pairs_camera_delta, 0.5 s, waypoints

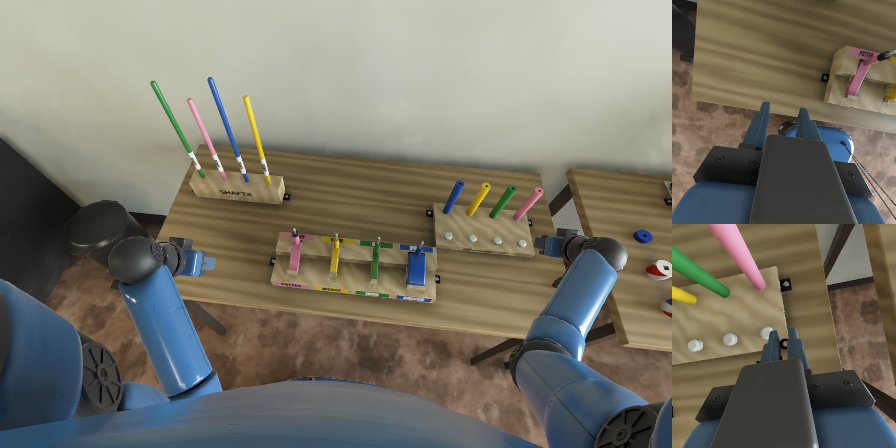R 567 52 905, 7 -5 100, 99 10 -6, 14. L -307 86 748, 4 13 99, 99 10 -6, 40. Base. Camera 872, 0 -52 -85

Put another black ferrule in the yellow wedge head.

R: position x=-191 y=-44 z=-61 rotation rx=+0.1 ry=-0.3 rz=+0.0 grip=-13 | L: position x=+0 y=+0 z=+0 | base forward=+0 left=+0 turn_left=+0.0
